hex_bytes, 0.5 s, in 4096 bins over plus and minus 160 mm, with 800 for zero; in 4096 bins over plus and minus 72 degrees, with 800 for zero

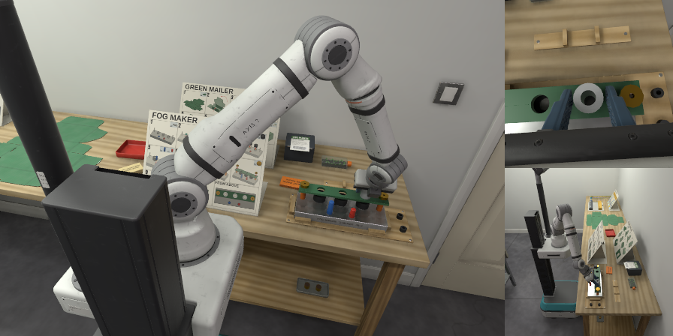R 384 625 791, 12 81 58, 98 0 -20, 42. Base. Camera 734, 2 57 82, 100 -3 0

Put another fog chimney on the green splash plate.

8C77F86F88008008009EC800800800
